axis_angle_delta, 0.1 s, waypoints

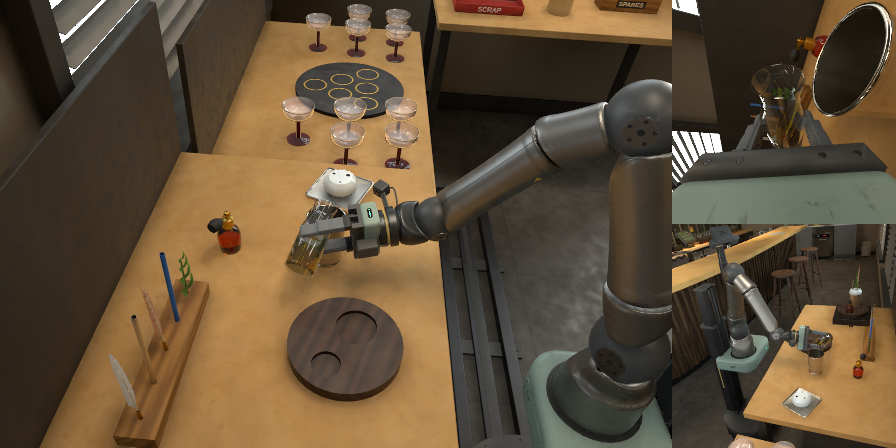R 570 -127 981, 97 20 -15, -8 -30 -95, 53. Base. Camera 504 571 1653, 2 -74 -67, -100 -7 4

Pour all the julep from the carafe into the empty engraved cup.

position: 0.0 -0.2 0.6; rotation: 0.96 -0.28 0.00 7.2; gripper: 4.3
base: 0.0 0.0 0.0
